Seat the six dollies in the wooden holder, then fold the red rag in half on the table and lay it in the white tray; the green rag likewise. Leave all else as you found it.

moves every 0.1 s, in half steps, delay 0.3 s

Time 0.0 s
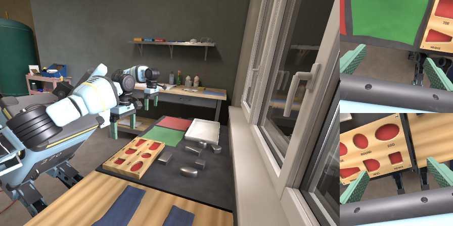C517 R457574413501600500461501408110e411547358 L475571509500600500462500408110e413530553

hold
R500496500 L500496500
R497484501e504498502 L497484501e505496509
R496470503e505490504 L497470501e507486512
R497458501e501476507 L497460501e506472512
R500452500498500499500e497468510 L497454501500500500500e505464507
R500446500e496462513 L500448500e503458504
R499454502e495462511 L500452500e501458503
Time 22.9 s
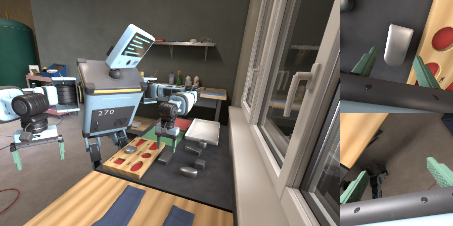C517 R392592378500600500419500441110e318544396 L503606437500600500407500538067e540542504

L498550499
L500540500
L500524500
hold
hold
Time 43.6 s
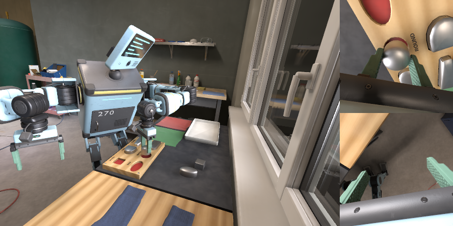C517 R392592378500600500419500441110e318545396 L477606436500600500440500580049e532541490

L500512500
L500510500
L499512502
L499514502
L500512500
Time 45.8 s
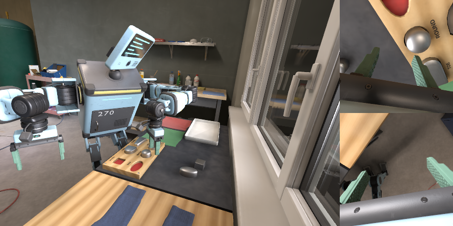C517 R392592378500600500419500441110e318545396 L490604430500600500458500591065e534541493

L598504449500544500500
L590502452499540497500
L576502461499534497500
L551502473499524497500
L522500486
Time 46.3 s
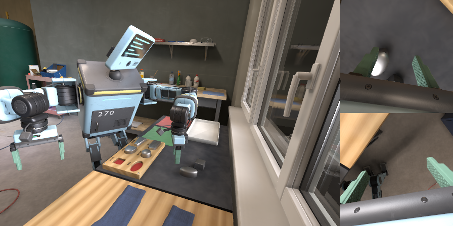C517 R392592378500600500419500441110e318545396 L520605415499600501501499600065e532544490

L504500495500504500500
hold
hold
hold
L503524499498502499500
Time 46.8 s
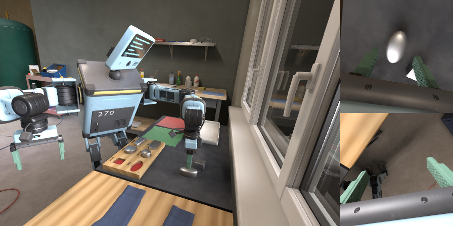C517 R392592378500600500419500441110e318545396 L529605410500600500515500599065e530546487

L504548500500504500500
L504556500
L503546499500502500500e496516494
L500526500e499504502
Le500502500
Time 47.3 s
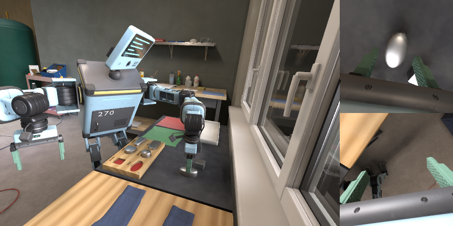C517 R392592378500600500419500441110e318545396 L529612410500600501517500599065e530548487

L500500500
L500502500500500500460
L500500500500500500460
L500500500500500500460
L500500500500500500460
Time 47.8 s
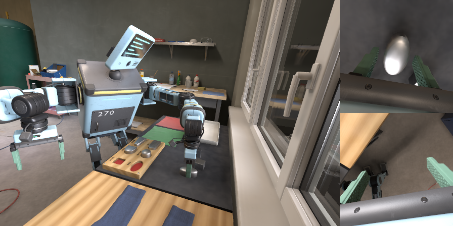C517 R392592378500600500419500441110e318545396 L530617410500600500518500598061e529551487

L500500500500500500490
L500500500500500500490
L500500500500500500490
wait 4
L498462499500498500500
L491426500500494500500
L464416501498476499500
L431432505498454499500e500458504
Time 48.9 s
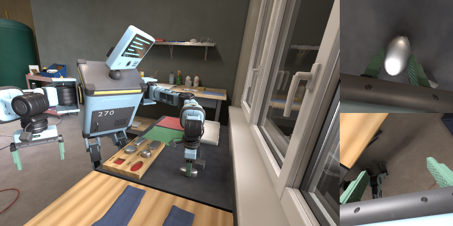C517 R392592378500600500419500441110e318545396 L529615410500600501517499599044e529550487

L407460504498438499500e494468495
L397484506498430499500e490486489
L393500506500426500500e484494483
L394496504497426501500e478490476
L393494506497426501500e475486474
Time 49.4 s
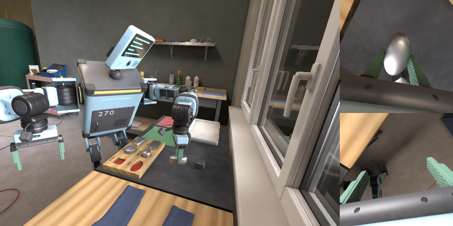C517 R392592378500600500419500441110e318545396 L514601411500600500481500598044e529542487

L393498506499426502500e468488469
L395496507500426500500
L400500505498428499500
L422516505497444501500
L452530503499464502500
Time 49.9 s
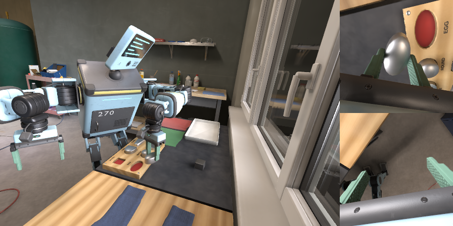C517 R392592378500600500419500441110e318545396 L482602413500600501418500558044e521539479

L479524501500482500500
hold
hold
hold
hold
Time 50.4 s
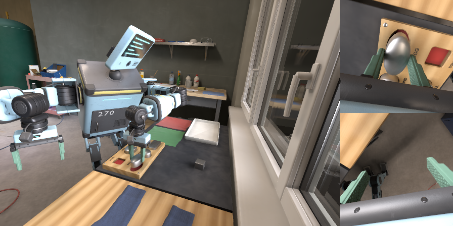C517 R392592378500600500419500441110e318545396 L470607413500600500405500531044e516542474

L497498501
L495500502
L495504502
L499508502
L500510500
L500510500
L500510500
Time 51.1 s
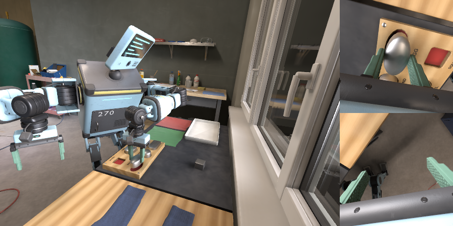C517 R392592378500600500419500441110e318545396 L469608413500600500405500531044e516543474

L499510502e500500500
L499510502e500502500
L500508500e500504500
L500504500e500502500
Le500498500
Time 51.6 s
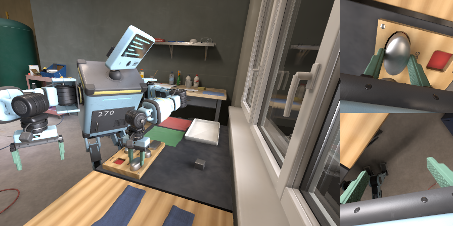C517 R392592378500600500419500441110e318545396 L469612414500600500405500531044e516545474

hold
hold
L500502500500500500513
hold
hold
hold
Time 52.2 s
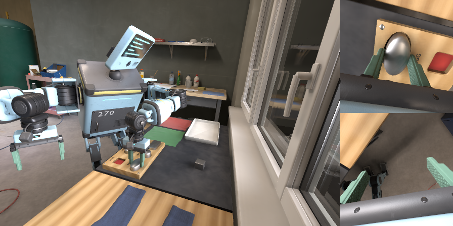C517 R392592378500600500419500441110e318545396 L469613414500600500405500531044e516545474

L504484502
L510452503500502500500
L535444506
L570466511500504500500e537476533
L594488516502504501507
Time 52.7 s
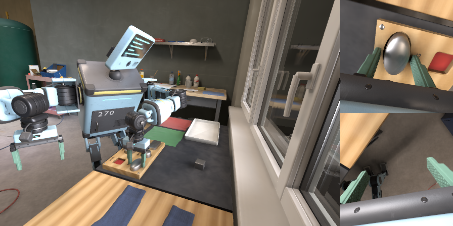C517 R392592378500600500419500441110e318545396 L470611414500600500405500531057e517543475

L600498517502504501500
L600502517500506500500
L601500515500506500500
L603500516500504500500e535498543
L603502516500504500500
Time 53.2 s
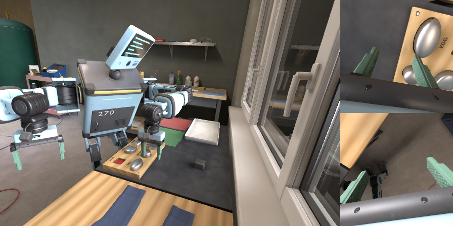C517 R392592378500600500419500441110e318545396 L488604417500600500406500534064e526540483

L600502517500506500500
L600502517
L601500515501504498500
L601500515501506498500
L595500515500506500500e512498521
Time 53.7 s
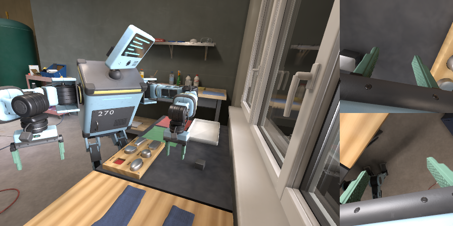C517 R392592378500600500419500441110e318545396 L519605422500600500408500540064e537542498

L583502513500504500500
L557500510
L527498504
L506500501
hold
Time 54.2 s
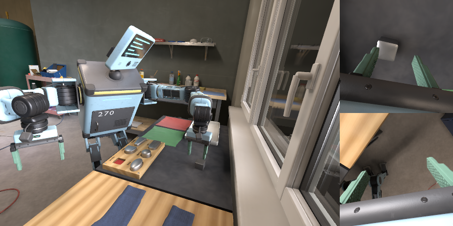C517 R392592378500600500419500441110e318546396 L542605425500600500410500543064e539543502

hold
L501524498
L502546496
L500552496
L501544498
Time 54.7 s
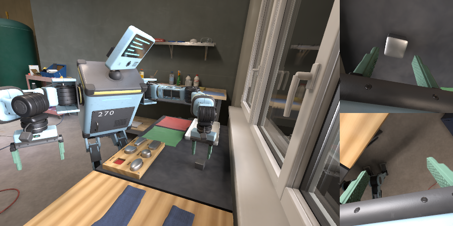C517 R392592378500600500419500441110e318545396 L545606426500600500410500543064e540544502

L500526500
hold
hold
L498500499500500500460
L500500500500500500460
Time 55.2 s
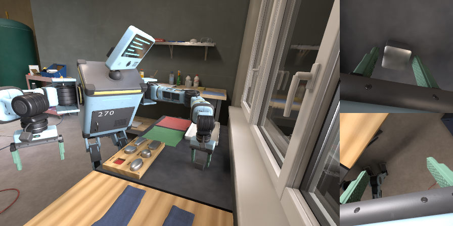C517 R392592378500600500419500441110e318545396 L546616425500600500410500543064e539549501

L500500500500500500460
L500500500500500500460
L500500500500500500490
L500500500500500500490
L500500500500500500490
